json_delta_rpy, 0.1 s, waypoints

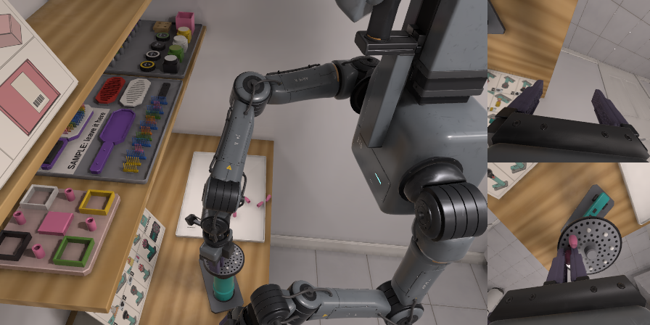R 478 67 212, 0 0 -100, -55 -84 0, 12. L 478 301 204, 47 6 -88, -2 100 6, 94. Base. Camera 515 698 1175, -11 -73 -67, -99 12 4

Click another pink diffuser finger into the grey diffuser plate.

{"right": {"rotation": {"roll": -0.2, "pitch": -0.5, "yaw": 0.0}, "grip": 0.25}, "left": {"position": {"x": 0.3, "y": 0.0, "z": -0.1}, "rotation": {"roll": -0.2, "pitch": 0.6, "yaw": 0.0}}, "base": {"forward": 0.4, "left": -0.5, "turn_left": 0.0}}
